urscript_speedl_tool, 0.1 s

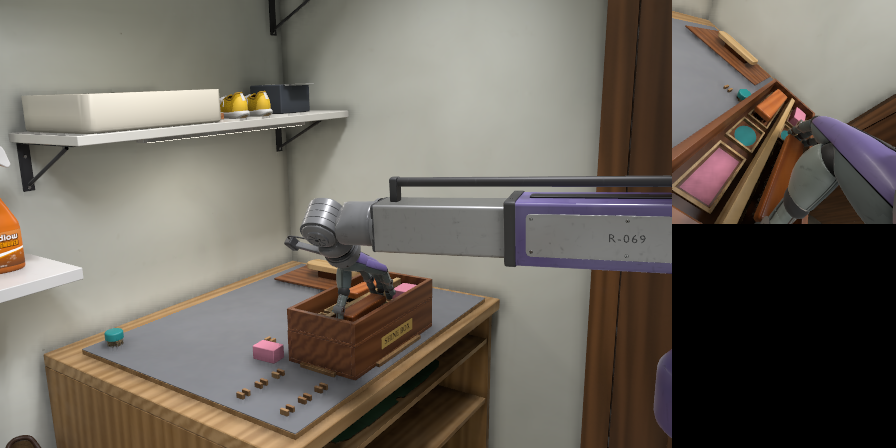R 31 421 1128, 4 100 5, 58 -6 81, 93, tips 14 -20 118, 21 113 114, 5 112 119, -13 114 114, -28 101 99. Base. Camera 535, -1 22 98, 100 3 0

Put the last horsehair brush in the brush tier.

speedl(in_tool([0.000, -0.002, 0.017, 0.00, 0.00, 0.00]), a=5)
rq_move(0)
set_thumb([0.000, 0.000, 0.000])
set_index([0.000, 0.000, 0.000])
set_middle([0.000, 0.000, 0.000])
set_ring([0.000, 0.000, 0.000])
set_little([0.000, 0.000, 0.000])
set_base([0.000, 0.000, 0.00])
